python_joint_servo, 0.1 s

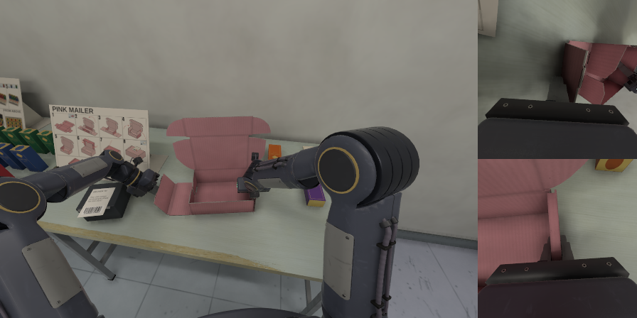R joints -34 35 -22 107 -44 23 55, 535 -120 22, 48 -4 -88, -7 -100 0, 13. L joints 20 44 11 73 10 69 -19, 552 212 18, -4 -61 -79, -5 -79 61, 0. Torso joints 368. Base. Camera 56 -9 610, 75 -10 -66, -13 -99 0
right.servo_j([-0.586, 0.606, -0.381, 1.875, -0.767, 0.395, 0.960])
right.gripper.move(0.013)
left.servo_j([0.341, 0.774, 0.192, 1.271, 0.168, 1.211, -0.326])
left.gripper.move(0.000)
torso.move(0.368)
base.move(0.000, 0.000, 0.000)

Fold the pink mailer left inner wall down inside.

right.servo_j([-0.610, 0.623, -0.417, 1.888, -0.794, 0.354, 1.000])
right.gripper.move(0.010)
left.servo_j([0.329, 0.757, 0.196, 1.265, 0.174, 1.234, -0.307])
left.gripper.move(0.015)
